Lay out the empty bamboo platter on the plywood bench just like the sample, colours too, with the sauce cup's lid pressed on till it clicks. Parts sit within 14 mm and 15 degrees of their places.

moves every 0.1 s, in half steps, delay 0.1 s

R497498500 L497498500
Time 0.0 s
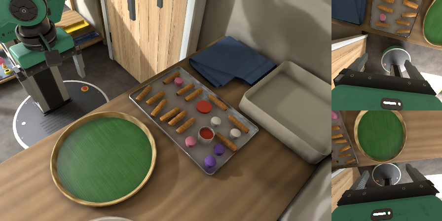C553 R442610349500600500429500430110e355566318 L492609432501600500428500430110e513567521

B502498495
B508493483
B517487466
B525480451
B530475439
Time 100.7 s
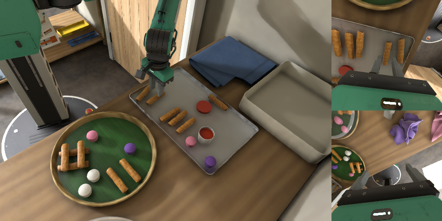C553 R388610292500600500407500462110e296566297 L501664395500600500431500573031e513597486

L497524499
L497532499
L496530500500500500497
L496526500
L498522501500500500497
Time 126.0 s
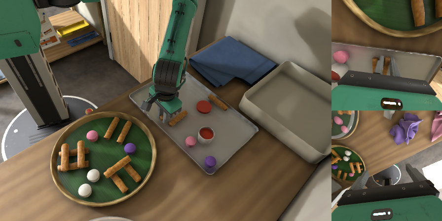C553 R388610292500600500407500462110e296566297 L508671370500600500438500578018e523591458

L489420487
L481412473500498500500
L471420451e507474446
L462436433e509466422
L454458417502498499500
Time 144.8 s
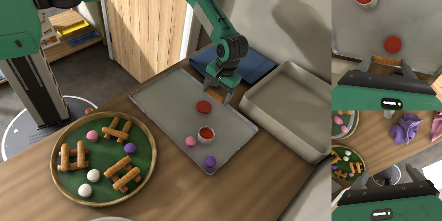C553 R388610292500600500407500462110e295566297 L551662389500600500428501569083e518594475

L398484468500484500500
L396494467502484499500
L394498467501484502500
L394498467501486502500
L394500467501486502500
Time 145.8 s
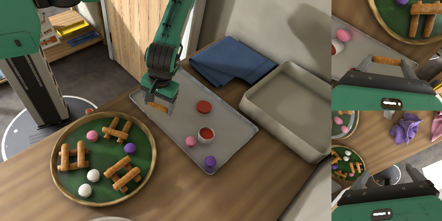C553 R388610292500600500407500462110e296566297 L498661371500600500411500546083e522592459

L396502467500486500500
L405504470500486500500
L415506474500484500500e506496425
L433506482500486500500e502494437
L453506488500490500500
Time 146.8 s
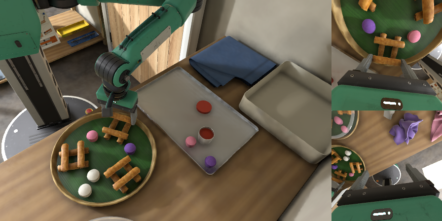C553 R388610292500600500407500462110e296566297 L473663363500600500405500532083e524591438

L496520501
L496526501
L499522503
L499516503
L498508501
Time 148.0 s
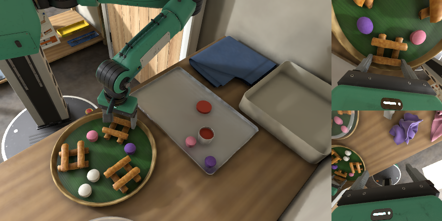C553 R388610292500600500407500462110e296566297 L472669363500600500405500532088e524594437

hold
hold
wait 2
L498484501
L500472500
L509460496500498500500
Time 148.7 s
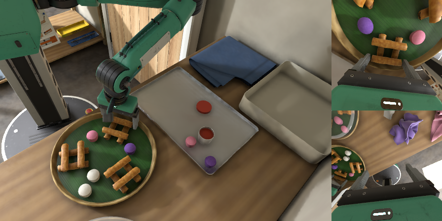C553 R388610292500600500407500462110e296566297 L472668363500600500405500532096e524593437

L524456491500494500460
L550462479500492500460
L573474466500490500460
Re500502500 L588486460500490500477e499490498
L591492459499490498500
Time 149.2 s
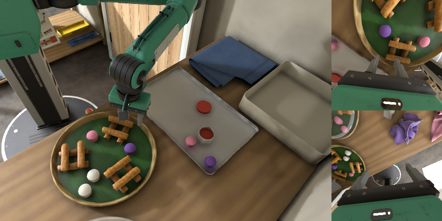C553 R388610292500600500407500462110e296566297 L487660356499600500403499525039e524591440

L591494459499490498500
L591496459500490500500
L591498459500490500500
L591500459499488498500
L591500459499488498500
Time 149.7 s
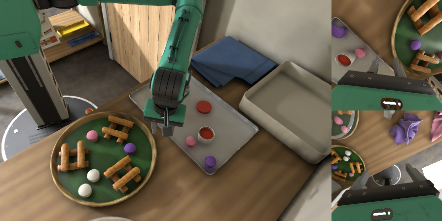C553 R388610292500600500407500462110e296566297 L512659345499600500401499516039e524591436

L591500457499490498500e497498458
L591502457499490498500e496496455
L589504458499490498500e494500451
L582506463499490498500e493502447
L571508467499490498500
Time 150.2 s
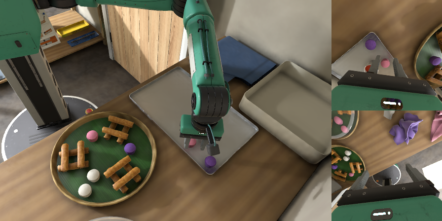C553 R388610292500600500407500462110e296566297 L536661335499600501400499506039e523590425

L555510475497490499500
L536510482497492499500
L518506491
hold
hold
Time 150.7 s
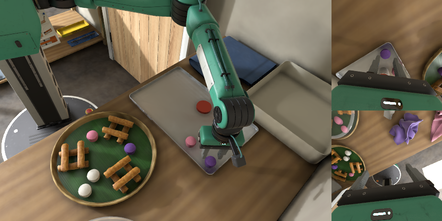C553 R389610292500600500407500462110e295566297 L545663330499600500400499501039e522592419

hold
L501510502
L501524504501500497500
L501532504
L501530504
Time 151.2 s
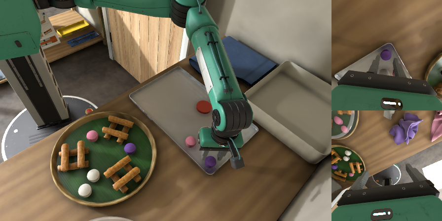C553 R388610292500600500407500462110e296566297 L545668331500600500400500501039e522593419

L501528504
L499522503
L498514501
L498508501
hold
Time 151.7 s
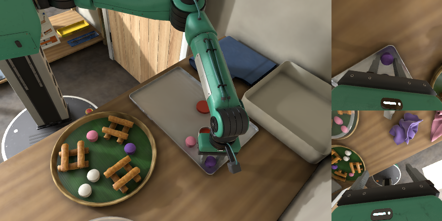C553 R388610292500600500407500462110e295566297 L546673331501600500400501501039e522595418

L496498501
L496498501500500500497
hold
hold
hold
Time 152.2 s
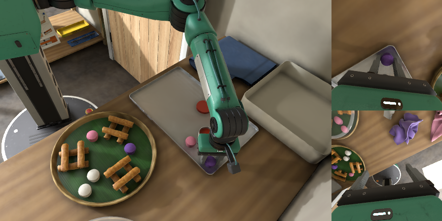C553 R388610292500600500407500462110e295566297 L546674331500600500400500501036e522596418

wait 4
L498496501
hold
hold
hold
L498496501500500500497
L498498501500500500496
L496498501500500500509
L496496501500500500497
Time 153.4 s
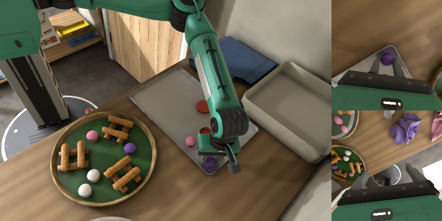C553 R388610292500600500407500462110e296566297 L546674331500600501400500501034e522596418

L498496501
hold
L498498501499500498496
L496498501499500498509
L496496501500500500497
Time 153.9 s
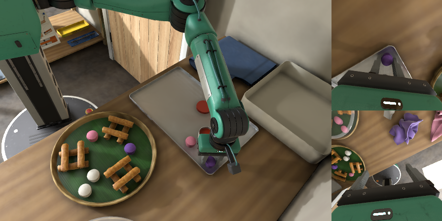C553 R388610292500600500407500462110e295566297 L546674331501600500400501501032e522596418

L498496501498500501496
L498496501498500501509
L499498503500500500497
L498494501
L498488501500500500509
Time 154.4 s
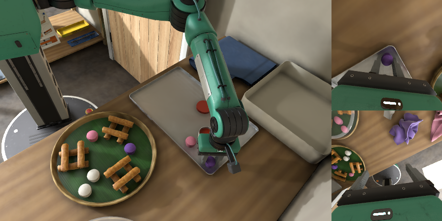C553 R388610292500600500407500462110e295566297 L546674331500600500400500501032e522596418

L496476501500504500500
L493466503500514500500
L482460504499526498500e502482506
L467460508500534500500e503482514
L453464511500538500500e502486516
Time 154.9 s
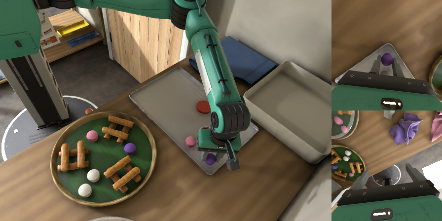C553 R388610292500600500407500462110e295566297 L544667331501600500401501514032e523592421

L443474513500538500500e503490518
L439482514500538500509
L437488515502538499500
L437494515502538499500
L435496516500538500500
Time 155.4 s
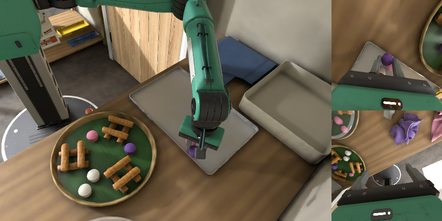C553 R388610292500600500407500462110e296566297 L531662334501600500410501544032e523591425

L435498514501538502500
L435498514501540502500
L437500513500540500500
L437500515500538500500e499496498
L437500515500538500500
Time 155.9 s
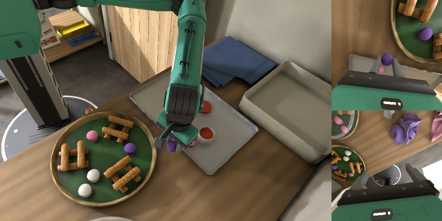C553 R388610292500600500407500462110e296566297 L514662338501600500431500573032e524591428

L435502516500538500500
L439506514500538500500
L445506512500538500500
L455506511501536502500
L467508508501530502500
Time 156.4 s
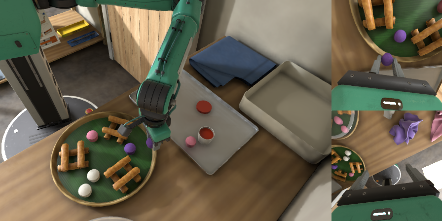C553 R388610292500600500407500462110e296566297 L499664341501600500460500592032e524591428

L478506504500520500500
hold
L496498501500502500500
hold
hold
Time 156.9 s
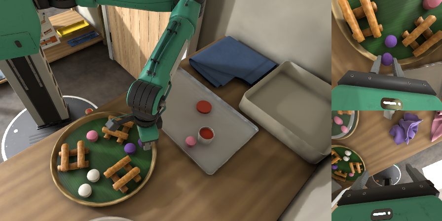C553 R388610292500600500407500462110e296566297 L494665342500600500475500597032e524592428

L499506503
L499516503
L499520503
L501520502e501502491
L501520502e499500492
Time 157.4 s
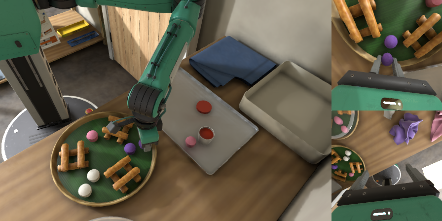C553 R388610292500600500407500462110e296566297 L494669342500600500475500597032e524593428

L498518501
L496516501
L498510501
hold
hold
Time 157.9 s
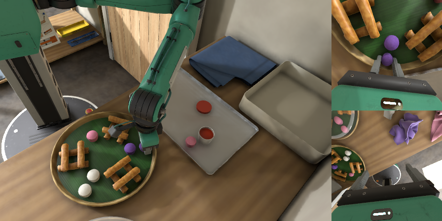C553 R388610292500600500407500462110e296566297 L495673342500600500475500597032e523594427

L496498501500500500509
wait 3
L498498501
hold
hold
L498498501499500498511
L498494501
L498484501
L499472503
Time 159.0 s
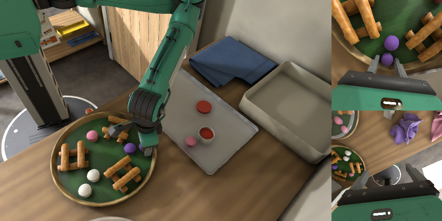C553 R388610292500600500407500462110e296566297 L495672342501600500475500597043e523593427

L505456502
L521444505500500500504
L552448508
L582464514
L601480518e502494533
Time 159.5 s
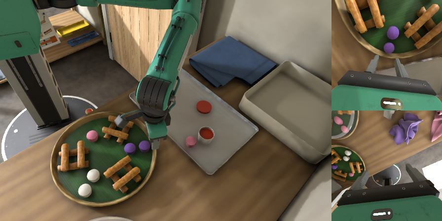C553 R388610292500600500407500462110e296566297 L505661344501600500475500597047e524591433

L607492517e501494525
L598500516498500501500
L584506513
L566510509
L545512506
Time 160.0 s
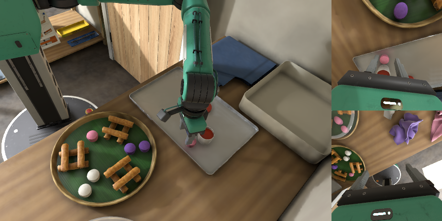C553 R388610292500600500407500462110e296566297 L529662347500600500475500597047e524591439

L521508505
hold
L499496503
hold
hold
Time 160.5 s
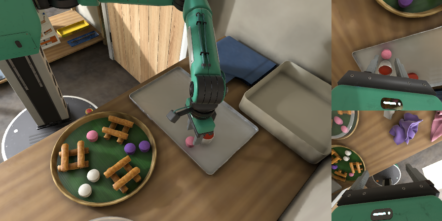C553 R388610292500600500407500462110e296566297 L532663348500600500475500597047e524592439

hold
L496512500
L495524498
L497532497
L497530499500500500497
L496528501
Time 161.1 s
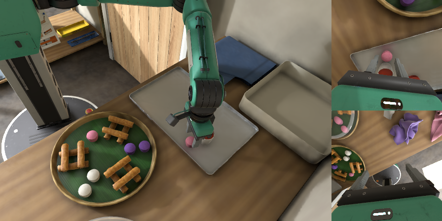C553 R388610292500600500407500462110e296566297 L532668347500600500475500597047e524593438

L498522501499500498497
L498516501
L498508501500500500497
hold
L498498501500500500497
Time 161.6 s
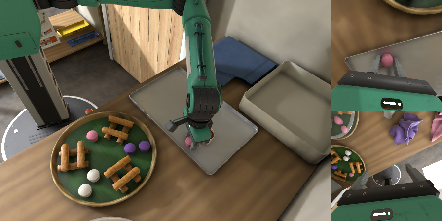C553 R388610292500600500407500462110e296566297 L532674347500600500475500597038e524595437

hold
hold
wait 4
L496486501
L496472501
L498452501e501484502
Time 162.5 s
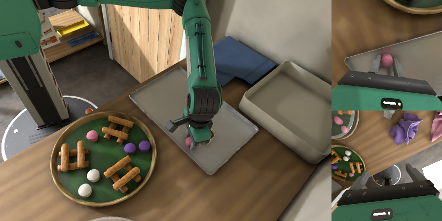C553 R388610292500600500407500462110e296566297 L532672347500600500475500597035e524594437

L493438503500502500500e500480504
L464438507500510500500e498480507
L431448511500518500500
L407464514500528500500
L396480514500532500500
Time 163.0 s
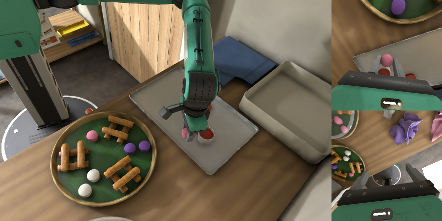C553 R388610292500600500407500462110e295566297 L523659348500600500484500599035e524590441

L390494516502534499500
L388498515502534499500
L388500515500536500500
L390500516501536502500e499494475
L389502516501534502500
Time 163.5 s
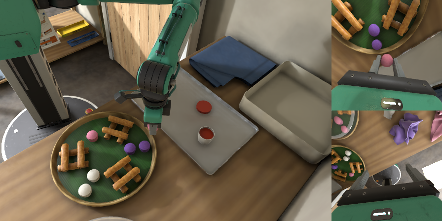C553 R388610292500600500407500462110e296566297 L494658352501600500515500599035e524590438

L388502515500534500500
L389504516500534500500
L390506516501534502500
L390508516501534502500
L392512515500536500500e488496423
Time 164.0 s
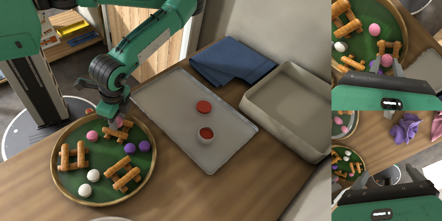C553 R388610292500600500407500462110e296566297 L466659356500600500544500590035e523590425

L401514514500536500500
L412518512500534500500
L435522510501528502500
L457518505501524502500
L478510504500514500500
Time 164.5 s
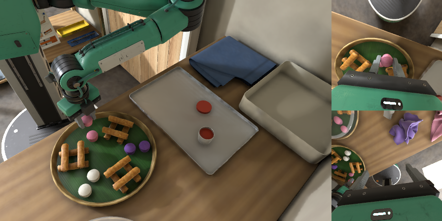C553 R388610292500600500407500462110e296566297 L444664358500600500568500573035e519592409

L491504504
hold
hold
hold
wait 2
L501498502
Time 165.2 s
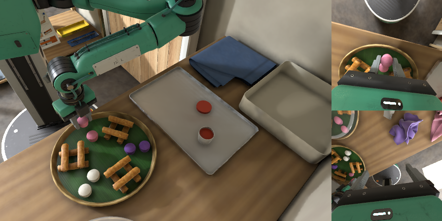C553 R388610292500600500407500462110e296566297 L443665359500600500571500570035e519592407

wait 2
L498498501
hold
L498504501
L498512501
L498518501
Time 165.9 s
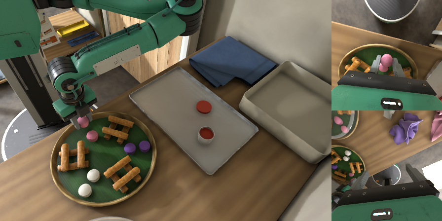C553 R388610292500600500407500462110e296566297 L443666359500600500571500570035e519592408

L498520501
L498522501
L498522501
L501518502
L501514502
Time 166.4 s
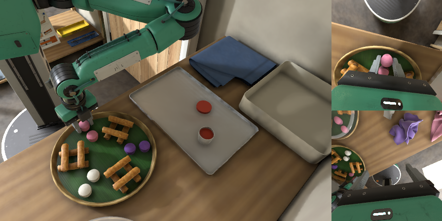C553 R388610292500600500407500462110e296566297 L443672359500600500571500570035e519596407

hold
L498502501
hold
hold
hold
L498498501500500500508
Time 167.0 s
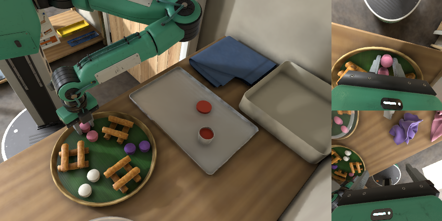C553 R388610292500600500407500462110e296566297 L443673359500600500571500570035e519596407

L498494501
L498484501
L501472502
L508458505
L522450509500498500526
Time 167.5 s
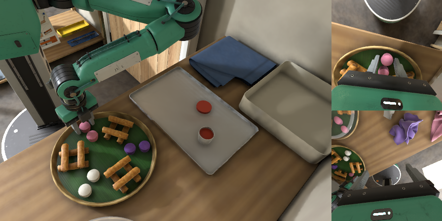C553 R388610292500600500407500462110e296566297 L443670359500600500571500570043e519594408

L553454516500496500500e519472568
L584468524500496500500e525480602
L601482530500496500500e520492616
L606492531500496500500e514500617
L608496530500494500500e506506611
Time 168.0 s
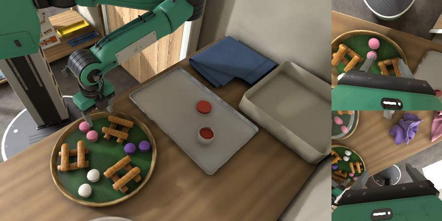C553 R388610292500600500407500462110e296566297 L462661364500600500569500572069e524590434

L607496528500494500500e500508603
L606498531e492504593
L606500531499496498500
L605498529499494498500
L605498529
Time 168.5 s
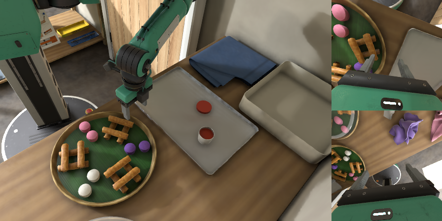C553 R388610292500600500407500462110e296566297 L487661371500600500566501575069e523591455

L605498529500496500500
L605498529500494500500
L606500531499494498500
L605500529499496498500
L605500529499496498500
